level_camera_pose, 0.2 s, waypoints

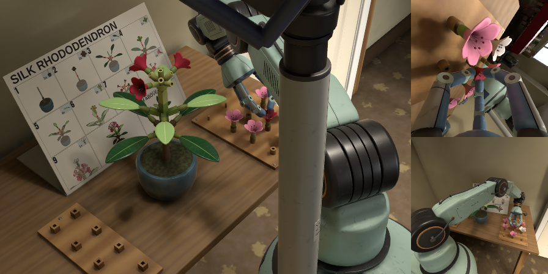R 144 951 1177, 56 61 -56, 44 -79 -43, 17, tips 0 -17 147, 14 8 146, -15 8 147. Base. Camera 1016, 0 66 75, 100 0 0
R536738544556561444544421457017t500500500i500500500m500500500 B500500500

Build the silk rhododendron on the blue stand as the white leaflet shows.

R536738544556562445544421456011t500506500i497498501m504497500 B501500500
